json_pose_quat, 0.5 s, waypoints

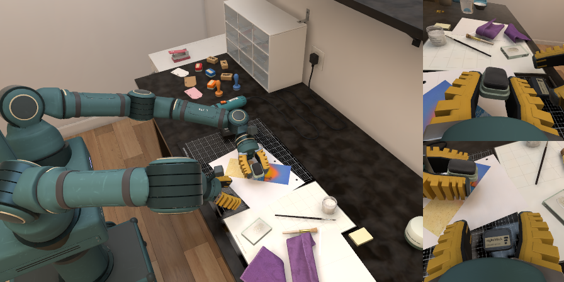R 553 -166 810, 82 -6 -58, -9 -100 -2, 61. L 657 -133 821, -14 -94 -33, -99 14 0, 32. Camera 296 -802 1631, 24 71 -66, 92 -39 -9
{"right": {"position": [0.553, -0.166, 0.810], "rotation": [0.011, 0.886, -0.046, 0.461], "gripper": 0.061}, "left": {"position": [0.657, -0.133, 0.821], "rotation": [0.438, 0.532, -0.617, 0.380], "gripper": 0.032}}

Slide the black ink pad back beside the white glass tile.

{"right": {"position": [0.637, -0.162, 0.877], "rotation": [-0.093, 0.872, -0.124, 0.464], "gripper": 0.059}, "left": {"position": [0.657, -0.132, 0.821], "rotation": [0.437, 0.532, -0.617, 0.380], "gripper": 0.022}}
